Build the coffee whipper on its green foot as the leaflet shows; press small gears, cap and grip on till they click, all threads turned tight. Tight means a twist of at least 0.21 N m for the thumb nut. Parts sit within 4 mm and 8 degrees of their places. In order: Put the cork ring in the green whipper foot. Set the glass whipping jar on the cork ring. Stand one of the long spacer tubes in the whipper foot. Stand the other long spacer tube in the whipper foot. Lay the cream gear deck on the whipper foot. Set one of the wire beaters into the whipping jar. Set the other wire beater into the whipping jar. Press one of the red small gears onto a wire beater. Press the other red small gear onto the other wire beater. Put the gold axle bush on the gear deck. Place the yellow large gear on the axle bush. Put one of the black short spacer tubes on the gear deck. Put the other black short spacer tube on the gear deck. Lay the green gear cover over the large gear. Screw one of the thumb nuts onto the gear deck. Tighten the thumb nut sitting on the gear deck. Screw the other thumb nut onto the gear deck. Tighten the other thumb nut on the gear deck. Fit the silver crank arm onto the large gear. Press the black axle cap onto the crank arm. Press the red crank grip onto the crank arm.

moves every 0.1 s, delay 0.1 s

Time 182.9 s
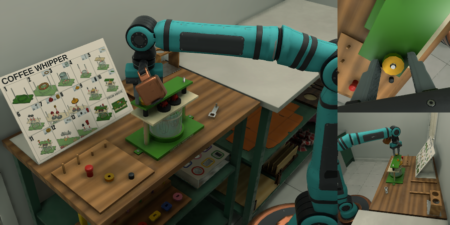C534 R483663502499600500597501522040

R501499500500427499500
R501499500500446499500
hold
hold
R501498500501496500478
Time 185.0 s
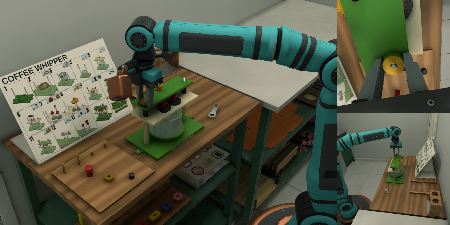C534 R482663502500600500563500422029

R502498500500574500500
R502498500500573500500
R502498500500573500500
R502498500500573500500
R502498500500573500500
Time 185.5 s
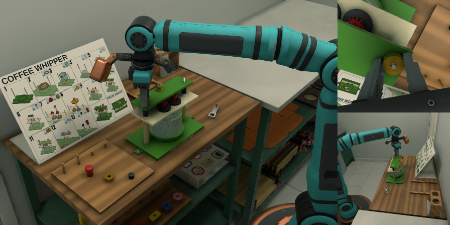C534 R482663502500600500469500405029

R502498500500573500500
R502498500500572500500
R502498499500572500500
R502498499500572500500
R502498499500573500500
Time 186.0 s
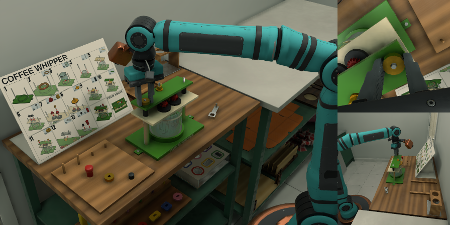C534 R482663502500600500404500473029

R502498499500573500500
R502497500500573500500
R502497500500573500500
R502497500500573500500
R502497500500573500500
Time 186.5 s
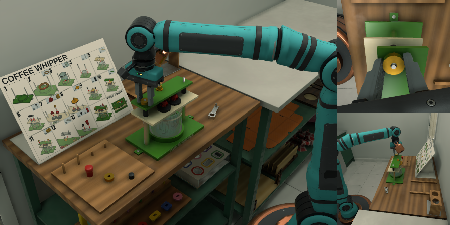C534 R482663502500600500424500565029

R502497500500569500500
R502497500500551500500
hold
hold
hold
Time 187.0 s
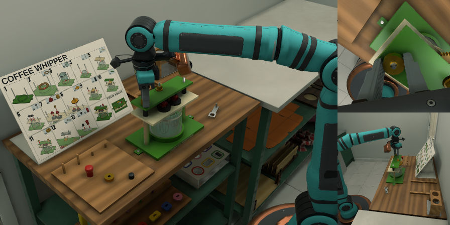C534 R483664502500600500486500599029

hold
hold
R502497500500500500511
hold
hold
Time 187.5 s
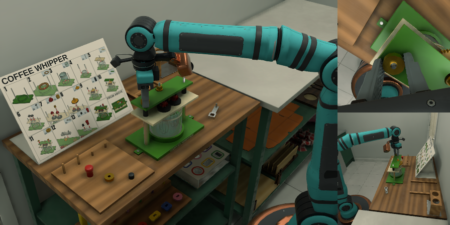C534 R483663502500600500488500599040

hold
R501500499500499500500
R501500499500492500500
R501500499500481500500
R501499500500462500500
R501499500500445500500
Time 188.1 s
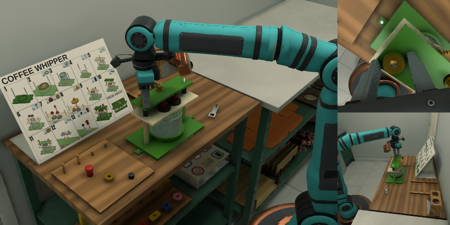C534 R483663502500600500477500597040

R502499500500432501500
R502499500500426501500
R502498500500424501500
R501498500500424500500
R501498499500423500500
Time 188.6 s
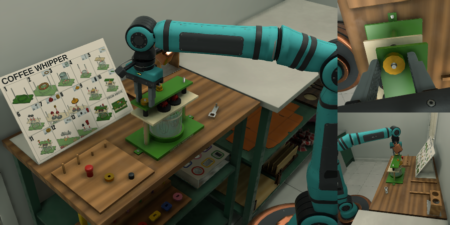C534 R483663502500600500409500542040

R501499499500423501500
R502499499500423501500
R502499500500424501500
R502498500500424501500
R501498500500423501500
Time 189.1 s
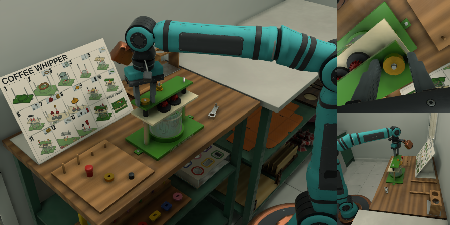C534 R483663502500600500418500443040

R501498500500423501500
R502499500500423500500
R502499500500423500500
R502499500500423500500
R501498500499423500500
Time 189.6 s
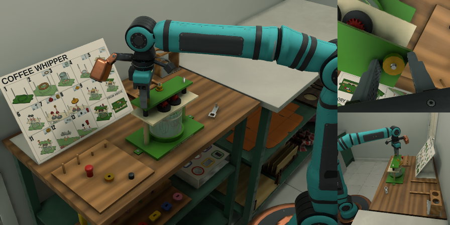C534 R483663502500600500508500400040

R501498500499424500500
R501499500499424500500
R501499500500424500500
R502499500500423500500
R502498500500427500500
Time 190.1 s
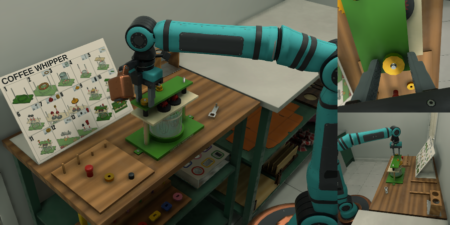C534 R483663502500600500589500455040

R502498500500446500500
R501499500500469500500
R501499499
R501499499500496500478
hold
